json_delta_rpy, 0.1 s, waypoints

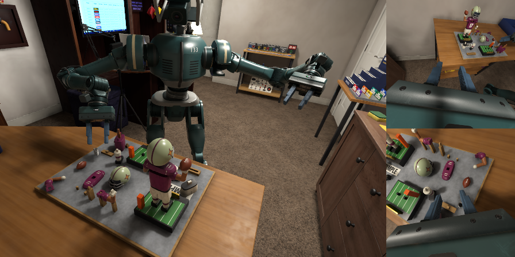R 475 -323 886, 64 4 -76, 6 -100 0, 43. L 534 347 1062, 51 -67 -54, -79 -61 -1, 40. Base. Camera 1091 -107 1306, -84 17 -51, 15 99 7

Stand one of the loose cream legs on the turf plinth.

{"right": {"position": {"x": 5.5, "y": 18.4, "z": 2.6}, "rotation": {"roll": -0.2, "pitch": 1.8, "yaw": 10.9}}, "left": {"position": {"x": -0.1, "y": 0.0, "z": 0.4}}, "base": {"forward": 0.4, "left": -0.1, "turn_left": 0.0}}
